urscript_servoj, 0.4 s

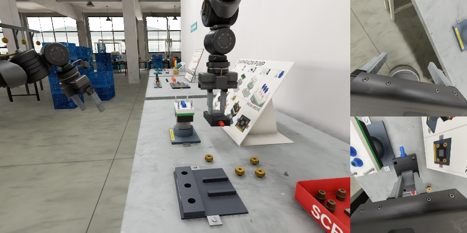R joints 82 23 -114 68 -62 2 97, 592 -260 118, 0 0 -100, 64 -77 0, 27. L joints -6 2 -16 121 0 -90 16, 426 157 111, 40 -11 -91, -3 -99 11, 110. Torso joints 913. Base. Camera -7 -512 298, 79 54 -29, 56 -83 -2
servoj([1.4227, 0.4068, -1.9872, 1.1895, -1.0752, 0.0401, 1.6994]) # right
rq_move(192) # right
servoj([-0.1033, 0.0365, -0.2864, 2.1137, 0.0042, -1.5716, 0.2829]) # left
rq_move(0) # left
set_torso([0.913])
set_base([0.000, 0.000, 0.0000])

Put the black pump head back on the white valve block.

servoj([1.5429, 0.2570, -1.9297, 1.1863, -1.2188, 0.1081, 1.8305]) # right
rq_move(254) # right
servoj([-0.1040, 0.0342, -0.2834, 2.1154, 0.0046, -1.5727, 0.2790]) # left
set_base([0.000, 0.000, -0.0001])
